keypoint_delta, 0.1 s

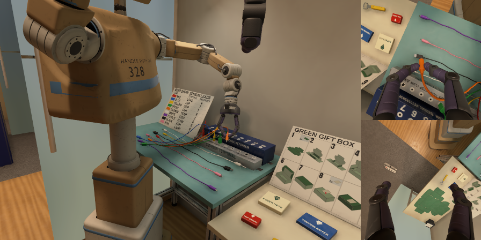R 81 -20 269, 0 100 0, 27 0 96, 126, tips 0 -74 146, 0 74 147. L 233 349 922, -8 92 -38, -93 7 37, 6, tips 0 14 145, 0 -9 144. Base. Camera 1352, 1 29 96, 100 -3 0

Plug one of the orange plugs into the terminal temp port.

R500500500500500500500500500 L499488510526517556511517555t500482492i500523488 B500500500
